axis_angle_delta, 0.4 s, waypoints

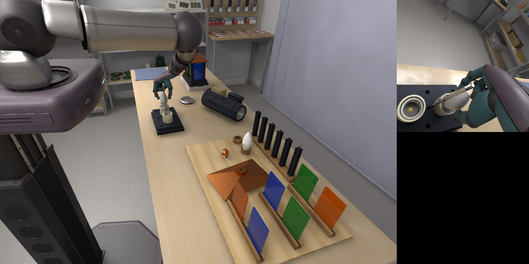R 277 487 124, -1 0 -100, -94 33 1, 22, tips 7 21 124, 22 70 126, 7 45 70, -10 42 62, -21 40 56. Base. Camera 367 -487 578, 7 82 -56, 100 -8 1

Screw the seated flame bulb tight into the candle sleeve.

position: 0.0 0.0 0.0; gripper: 0.1; thumb: -0.6 1.5 0.0; index: 0.7 -1.5 -0.1; middle: 0.0 0.0 -0.1; ring: 0.0 0.0 0.0; little: 0.1 0.0 -0.1
base: 0.0 0.0 0.0
